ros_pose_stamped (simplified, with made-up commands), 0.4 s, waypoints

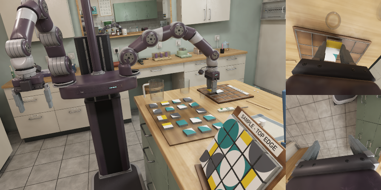R 424 -243 232, 0 0 -100, 0 100 0, 94. L 113 697 46, 0 0 -100, -100 -2 0, 45. Base. Camera 1226 29 515, -92 18 -35, 22 97 -9
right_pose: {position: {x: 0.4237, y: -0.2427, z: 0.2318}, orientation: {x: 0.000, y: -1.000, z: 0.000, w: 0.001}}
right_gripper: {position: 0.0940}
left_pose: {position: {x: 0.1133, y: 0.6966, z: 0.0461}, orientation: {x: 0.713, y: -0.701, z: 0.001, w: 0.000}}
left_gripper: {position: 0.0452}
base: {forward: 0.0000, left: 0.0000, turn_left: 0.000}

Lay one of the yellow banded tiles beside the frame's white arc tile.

left_pose: {position: {x: 0.1127, y: 0.6962, z: 0.0335}, orientation: {x: 0.713, y: -0.701, z: 0.002, w: 0.000}}
left_gripper: {position: 0.0391}
base: {forward: -0.0001, left: 0.0000, turn_left: 0.000}
